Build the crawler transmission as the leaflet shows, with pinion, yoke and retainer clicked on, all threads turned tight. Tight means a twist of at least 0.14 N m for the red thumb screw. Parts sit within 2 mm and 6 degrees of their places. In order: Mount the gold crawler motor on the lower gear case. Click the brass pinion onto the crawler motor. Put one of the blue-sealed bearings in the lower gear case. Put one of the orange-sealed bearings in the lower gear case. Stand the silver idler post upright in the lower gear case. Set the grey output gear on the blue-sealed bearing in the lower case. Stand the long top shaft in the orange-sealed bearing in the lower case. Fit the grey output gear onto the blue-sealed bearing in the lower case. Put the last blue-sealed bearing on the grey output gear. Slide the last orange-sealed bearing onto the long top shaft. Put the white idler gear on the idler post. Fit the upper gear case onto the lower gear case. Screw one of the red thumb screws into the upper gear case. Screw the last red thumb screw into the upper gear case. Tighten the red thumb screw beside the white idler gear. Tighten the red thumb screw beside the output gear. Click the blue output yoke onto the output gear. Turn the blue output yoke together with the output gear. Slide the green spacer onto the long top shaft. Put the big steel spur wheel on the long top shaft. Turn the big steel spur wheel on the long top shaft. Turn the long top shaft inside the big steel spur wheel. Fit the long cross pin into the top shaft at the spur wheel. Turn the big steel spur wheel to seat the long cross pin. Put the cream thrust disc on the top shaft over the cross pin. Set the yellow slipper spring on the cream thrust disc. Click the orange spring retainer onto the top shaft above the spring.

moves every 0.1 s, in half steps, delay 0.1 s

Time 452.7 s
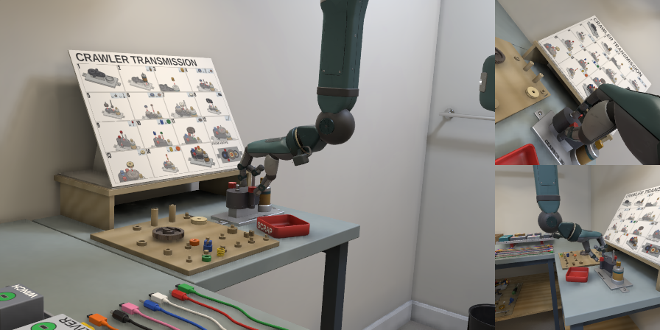C509 R507558556472592528419462544007t518531624i515563625m507543574e553433529

R523502526500508500500t497499500
R522502529500508500500t496498500i499498500
R520500525t497498500i499494499
R514500513i499491499
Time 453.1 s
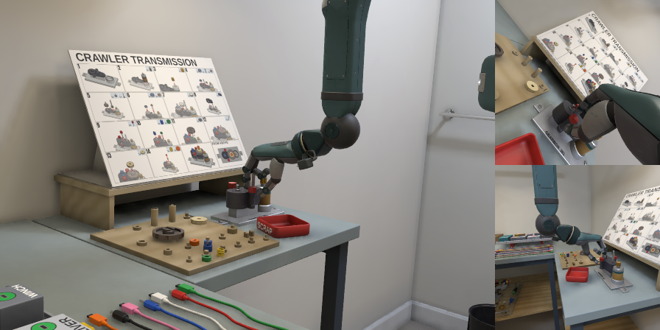C509 R510559561473592529421461547009t516531624i515568626m507543574e555433531

hold
R499500498i500499500
hold
R502500499i500501500
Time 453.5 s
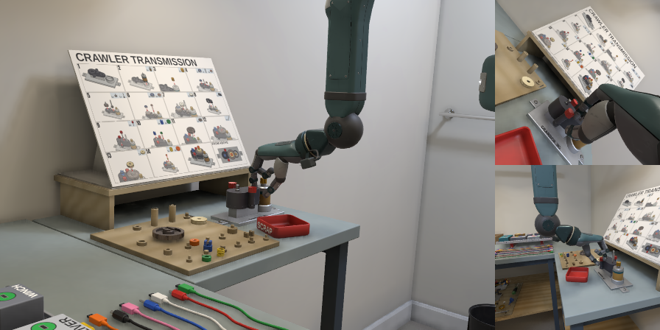C509 R511559562473592530421461548007t515531624i515562626m507543574e555433532

R490494503
R471482513
R464478513500498500500
R470486495500496500500
